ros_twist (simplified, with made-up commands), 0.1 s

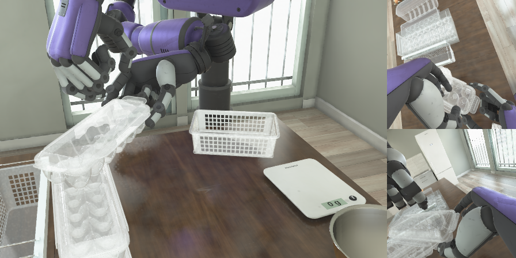R 794 245 186, 83 23 -50, 27 -96 0, 60, tips 27 24 218, 26 142 219, 11 79 110, -18 75 98, -39 73 89. L 841 251 290, -54 17 -83, -79 24 56, 31, tips 27 -42 202, 28 -122 204, 11 -77 130, -17 -70 116, -37 -69 104. Camera 1415 884 590, -73 -52 -45, -58 82 -1

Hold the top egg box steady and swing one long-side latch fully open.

right_twist: {linear: {x: 0.000, y: 0.000, z: 0.000}, angular: {x: 0.00, y: 0.00, z: 0.00}}
right_gripper: {position: 0.046}
right_thumb: {thumb_x: 0.000, thumb_y: 0.000, thumb_z: 0.000}
right_index: {index_x: 0.000, index_y: 0.000, index_z: 0.000}
right_middle: {middle_x: 0.000, middle_y: 0.000, middle_z: 0.000}
right_ring: {ring_x: 0.000, ring_y: 0.000, ring_z: 0.000}
right_little: {little_x: 0.000, little_y: 0.000, little_z: 0.000}
left_twist: {linear: {x: 0.022, y: -0.022, z: -0.015}, angular: {x: 0.09, y: 0.10, z: -0.72}}
left_gripper: {position: 0.031}
left_thumb: {thumb_x: 0.000, thumb_y: 0.000, thumb_z: 0.000}
left_index: {index_x: 0.000, index_y: 0.000, index_z: 0.000}
left_middle: {middle_x: 0.000, middle_y: 0.000, middle_z: 0.000}
left_ring: {ring_x: 0.000, ring_y: 0.000, ring_z: 0.000}
left_little: {little_x: 0.000, little_y: 0.000, little_z: 0.000}
